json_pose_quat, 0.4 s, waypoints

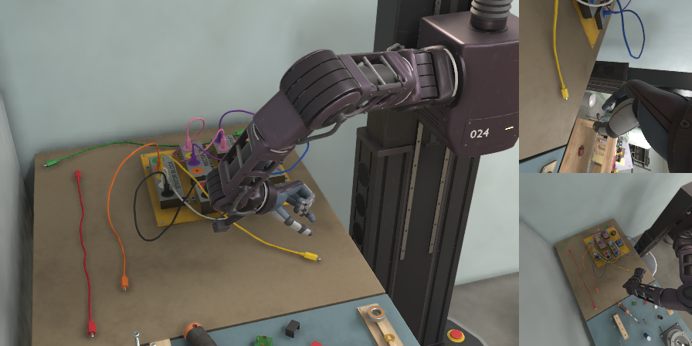R 110 -352 107, 36 64 -68, -86 52 3, 14, tips 13 21 104, 13 58 105, 5 36 62, -8 34 55, -18 33 50. Base. Camera 978 -711 829, -80 25 -55, 30 95 -1
{"arm": {"position": [0.110, -0.352, 0.107], "rotation": [0.343, -0.446, 0.800, 0.208], "gripper": 0.014, "thumb": [0.013, 0.021, 0.104], "index": [0.013, 0.058, 0.105], "middle": [0.005, 0.036, 0.062], "ring": [-0.008, 0.034, 0.055], "little": [-0.018, 0.033, 0.050]}, "base": [0.000, 0.000, 0.000]}

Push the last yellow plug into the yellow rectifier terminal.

{"arm": {"position": [0.079, -0.339, 0.054], "rotation": [0.394, -0.361, 0.824, 0.188], "gripper": 0.013, "thumb": [0.013, 0.021, 0.105], "little": [-0.018, 0.033, 0.049]}}
